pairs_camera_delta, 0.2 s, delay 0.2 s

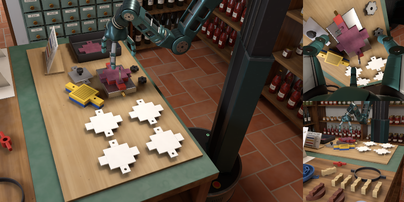R -149 -193 1280, -6 76 65, 81 42 -41, 134, tips 0 -75 153, 65 37 153, -65 38 153. Base. Camera 856, 6 -76 -65

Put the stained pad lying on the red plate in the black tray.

position x=-4 y=+46 z=+39 grip=+1 thumb thumb_x=+0 thumb_y=+0 thumb_z=+0 index index_x=+0 index_y=+0 index_z=+0 middle middle_x=-1 middle_y=+0 middle_z=+0 | base forward=+0 left=+0 turn_left=+0.0
